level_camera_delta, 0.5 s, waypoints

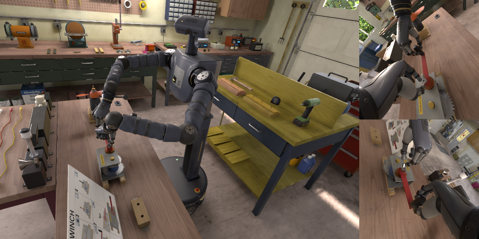R -345 666 900, 0 100 0, -32 0 -95, 17, tips 15 31 124, 23 63 125, 5 62 125, -11 43 56, -22 42 51. L -275 657 764, 0 100 0, 68 0 -74, 4, tips 15 -32 123, 16 -60 124, 6 -43 73, -10 -40 65, -21 -39 59. Base. Camera 821, 6 54 84, 99 -11 0

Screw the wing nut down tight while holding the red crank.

R500498501500500500486t500516495i498488496m500490496r500500500l501499501 L493500512499491500506t500504501i499495501m500500500r500500502l500500501 B500500500
